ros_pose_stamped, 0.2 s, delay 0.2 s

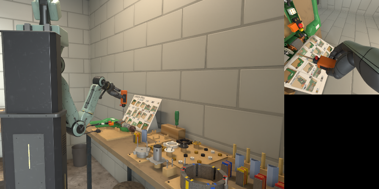R 502 -373 274, 25 -85 -47, 96 29 -1, 35, tips 18 28 148, 31 82 150, 9 83 150, -13 52 67. Base. Camera -1029 -437 431, 99 -6 -9, -6 -100 1
pose: {position: {x: 0.5020, y: -0.3733, z: 0.2738}, orientation: {x: 0.510, y: 0.688, z: -0.310, w: 0.413}}
gripper: {position: 0.0355}
thumb: {thumb_x: 0.0180, thumb_y: 0.0282, thumb_z: 0.1482}
index: {index_x: 0.0310, index_y: 0.0824, index_z: 0.1496}
middle: {middle_x: 0.0092, middle_y: 0.0831, middle_z: 0.1500}
ring: {ring_x: -0.0134, ring_y: 0.0522, ring_z: 0.0669}
base: {forward: 0.0000, left: 0.0000, turn_left: 0.000}

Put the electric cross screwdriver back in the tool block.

pose: {position: {x: 0.4786, y: -0.4683, z: 0.2917}, orientation: {x: 0.489, y: 0.705, z: -0.296, w: 0.421}}
gripper: {position: 0.0206}
thumb: {thumb_x: 0.0204, thumb_y: 0.0661, thumb_z: 0.1353}
index: {index_x: 0.0288, index_y: 0.0654, index_z: 0.1445}
middle: {middle_x: 0.0075, middle_y: 0.0653, middle_z: 0.1436}
